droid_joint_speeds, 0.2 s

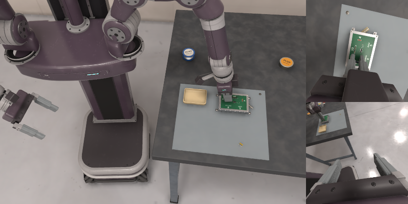R joints 9 4 41 125 85 49 15, 329 -61 184, 17 73 -66, 97 -23 0, 94. L joints 75 23 48 94 89 -2 -83, 154 562 38, 4 25 -97, 99 -15 0, 14. Torso joints 722. Camera 809 336 999, -55 -6 -83, 0 100 -6

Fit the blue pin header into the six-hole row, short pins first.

[0.00, 0.00, 0.00, 0.00, 0.00, 0.00, 0.00, 0.00, -0.02, 0.04, 0.01, -0.05, 0.00, 0.00, 0.01, 0.95, 0.000]
